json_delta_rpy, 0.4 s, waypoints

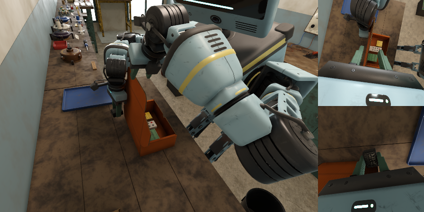R 526 -89 66, 9 4 -99, 11 -99 -3, 33. L 460 41 311, 7 -53 -84, -100 2 -10, 42. Base. Camera 622 481 574, -37 -68 -64, -90 42 7

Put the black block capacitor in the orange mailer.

{"right": {"position": {"x": -0.4, "y": -0.2, "z": 1.2}, "rotation": {"roll": -0.1, "pitch": -0.1, "yaw": -0.2}, "grip": 0.28}, "left": {"position": {"x": 6.6, "y": -27.5, "z": -41.2}, "rotation": {"roll": 0.0, "pitch": -0.7, "yaw": -0.5}}, "base": {"forward": -0.1, "left": 0.0, "turn_left": 0.0}}
